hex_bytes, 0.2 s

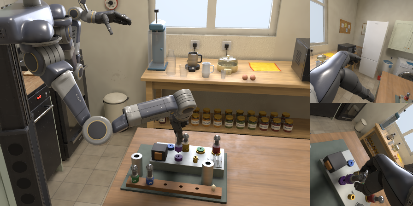R 85 633 1044, 17 98 5, -25 -1 97, 14, tips 15 25 124, 16 64 126, 7 45 63, -10 43 56, -22 42 51. L -176 286 1518, 67 55 -50, -73 38 -57, 96, tips 15 12 123, 21 -106 124, 4 -106 125, -13 -107 122, -28 -104 102. Base. Camera 797, -1 42 91, 100 2 0

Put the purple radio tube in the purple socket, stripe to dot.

80E7F585281A8067F5FFF800800800800800800800800800800800800800800800800800800800800800000800800800800800800800800800800800800800800800800800800
